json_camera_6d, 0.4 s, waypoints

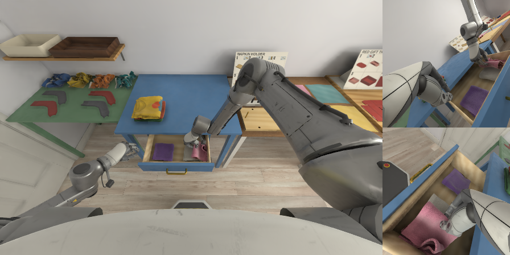R 21 128 840, 35 55 76, -94 20 28, 0, tips 17 40 133, 18 60 134, 7 49 68, -11 47 60. L -293 132 678, 22 21 95, -45 89 -9, 0, tips 17 -41 134, 17 -60 135, 7 -47 80, -11 -43 71. Base. Head 0 54. Camera 1500, 0 -58 -81
{"right": {"position": [0.021, 0.128, 0.840], "rotation": [-0.003, 0.813, -0.582, -0.938, 0.200, 0.283], "gripper": 0.000, "thumb": [0.017, 0.040, 0.133], "index": [0.018, 0.060, 0.134], "middle": [0.007, 0.049, 0.068], "ring": [-0.011, 0.047, 0.060]}, "left": {"position": [-0.293, 0.132, 0.678], "rotation": [0.866, 0.406, -0.292, -0.448, 0.890, -0.089], "gripper": 0.000, "thumb": [0.017, -0.041, 0.134], "index": [0.017, -0.060, 0.135], "middle": [0.007, -0.047, 0.080], "ring": [-0.011, -0.043, 0.071]}, "base": [0.000, 0.000, 0.000], "head": [0.001, 0.943]}

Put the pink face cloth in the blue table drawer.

{"right": {"position": [0.001, 0.137, 0.855], "rotation": [-0.006, 0.815, -0.579, -0.911, 0.234, 0.339], "gripper": 0.001, "thumb": [0.018, 0.054, 0.128], "index": [0.020, 0.048, 0.129], "middle": [0.007, 0.048, 0.068], "ring": [-0.011, 0.047, 0.060]}, "left": {"position": [-0.294, 0.132, 0.678], "rotation": [0.866, 0.406, -0.292, -0.447, 0.890, -0.089], "gripper": 0.000, "thumb": [0.017, -0.041, 0.134], "index": [0.017, -0.060, 0.135], "middle": [0.007, -0.047, 0.079], "ring": [-0.011, -0.044, 0.072]}, "base": [0.000, 0.000, 0.000], "head": [0.000, 0.943]}
